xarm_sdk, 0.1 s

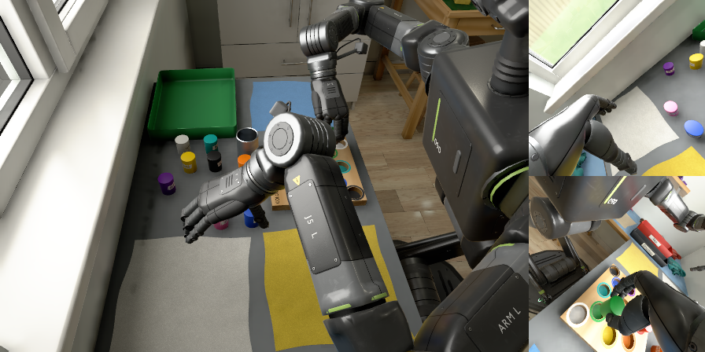R 299 -182 90, 0 0 -100, -25 97 0, 27, tips 15 25 124, 24 66 125, 7 68 125, -11 43 56, -22 42 50. L 529 143 177, 0 0 -100, -100 0 0, 96, tips 15 12 123, 21 -106 124, 4 -106 125, -13 -107 122, -28 -104 102. Base. Camera 476 502 687, -1 -67 -74, -100 1 0
right.set_servo_cartesian([299.1, -182.4, 90.0, 179.8, 0.0, -165.3])
right.set_gripper_position(240)
right.move_thumb(15.4, 24.9, 124.3)
right.move_index(24.3, 66.5, 125.4)
right.move_middle(6.7, 67.5, 125.0)
right.move_ring(-10.5, 43.1, 55.9)
right.move_little(-22.1, 41.8, 50.5)
left.set_servo_cartesian([529.0, 143.1, 176.8, 179.9, 0.0, -90.0])
left.set_gripper_position(850)
left.move_thumb(15.1, 12.0, 123.1)
left.move_index(21.1, -105.7, 124.2)
left.move_middle(4.0, -106.2, 125.3)
left.move_ring(-12.5, -106.9, 121.5)
left.move_little(-28.1, -104.4, 102.2)
base.move(0.0, 0.0, 0.0)

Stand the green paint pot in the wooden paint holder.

right.set_servo_cartesian([295.9, -183.9, 72.0, 179.8, -0.2, -165.3])
right.set_gripper_position(111)
right.move_thumb(17.0, 39.0, 121.2)
right.move_index(22.8, 58.2, 123.3)
right.move_middle(6.4, 61.1, 123.0)
right.move_ring(-10.8, 43.4, 55.9)
right.move_little(-21.7, 41.8, 50.4)
left.set_servo_cartesian([529.1, 143.1, 176.8, 179.9, 0.0, -90.0])
